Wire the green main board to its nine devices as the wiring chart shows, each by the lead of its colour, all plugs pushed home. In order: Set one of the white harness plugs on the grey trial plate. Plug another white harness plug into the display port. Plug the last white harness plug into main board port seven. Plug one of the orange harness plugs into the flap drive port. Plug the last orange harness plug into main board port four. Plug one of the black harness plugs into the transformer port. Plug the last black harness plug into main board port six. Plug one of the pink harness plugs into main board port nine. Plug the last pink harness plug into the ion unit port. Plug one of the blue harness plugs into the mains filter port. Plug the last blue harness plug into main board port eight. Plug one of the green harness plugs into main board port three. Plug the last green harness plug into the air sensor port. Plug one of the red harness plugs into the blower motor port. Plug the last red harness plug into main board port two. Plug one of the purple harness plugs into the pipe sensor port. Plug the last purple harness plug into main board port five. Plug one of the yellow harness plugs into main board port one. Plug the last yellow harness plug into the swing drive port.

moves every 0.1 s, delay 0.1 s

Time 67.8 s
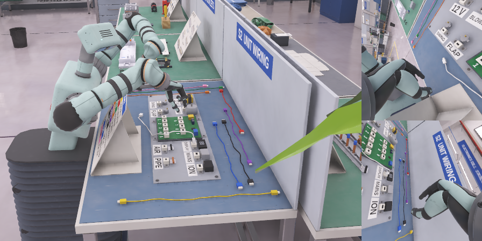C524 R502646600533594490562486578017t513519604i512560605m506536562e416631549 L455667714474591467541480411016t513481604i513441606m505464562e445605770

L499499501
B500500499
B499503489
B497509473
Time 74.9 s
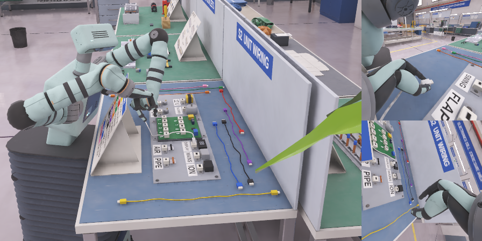C524 R476646581530594482579486560017t513519604i512560605m506536562e379631553 L452701731518572568596503472004t513473604i513450606m505463555e476616733

L512455489477511512500t501490497i502510497e480478549
L519463483478514511500t501489497i502511496e487491537
L527469476480518508500t501488496i502512496m500500499e491494517
L533477470486523505500
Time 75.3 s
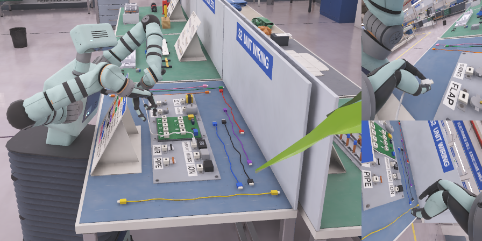C524 R475646581530594482579486560017t513519604i512560605m506536562e379631553 L459683723514592536588505452005t513473604i514450606m505462553e466605752

L538488465495527502500
L539498466500530502500
L536504472500531505500
L531509479498530508500
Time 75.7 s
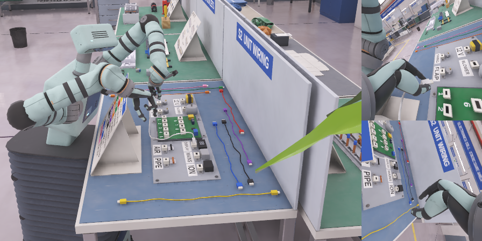C524 R476646581530594482579486559017t513519604i512560605m506536562e379631553 L476680709519596522561506421004t513473604i513450606m505462553e466602741

L528514484495529511500
L526522488492527513500
L524533490490524513500
L519537493491518511500
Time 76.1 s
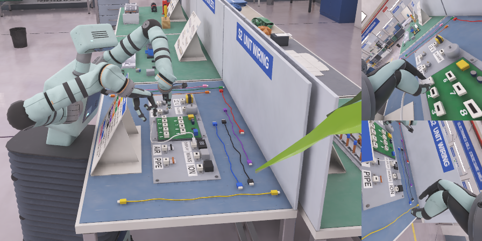C524 R475646581530594482579486560017t513519604i512560605m506536562e379631553 L488688701507599507523505403004t513473604i513450606m505462553e469606733

L512533497495511506500
L505522499497505501500
L501510500
L499502501499500500500t501490497i501510496
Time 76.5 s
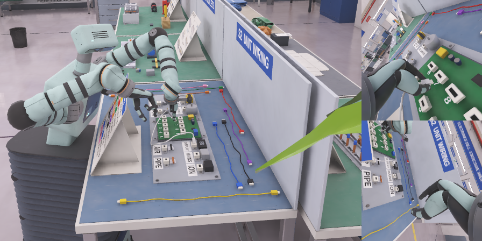C524 R476646581530594482579486559017t513519604i512560605m506536562e379631553 L493701699500600500509500400004t513473604i513450606m505462553e475615732

Lt501494498i500507498
Lt501495499i500506499m500500501
Lm500500502
Li501506498
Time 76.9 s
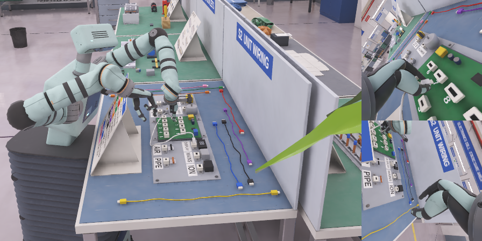C524 R476646581530594482579486560017t513519604i512560605m506536562e379631553 L493701699499600500509500400005t514474604i513449606m505462553e475616732

Lm500500502
hold
hold
hold
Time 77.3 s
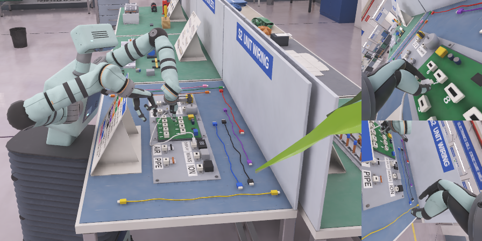C524 R476646581530594482579486560017t513519604i512560605m506536562e379631553 L493701699500600500509500400005t514474605i513449605m505462555e475616732

L501501502
L503503502500500499500
L505503502
L507501502
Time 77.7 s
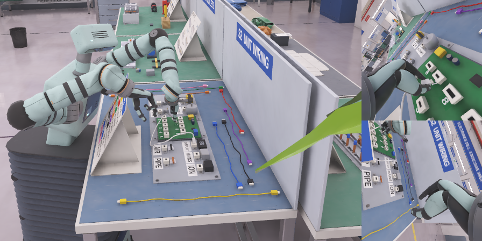C524 R476646581530594482579486559017t513519604i512560605m506536562e379631553 L494702699500600500509500400005t514474605i513449605m505462555e476617732

L507498501
L507496501
L507495502
L506496502
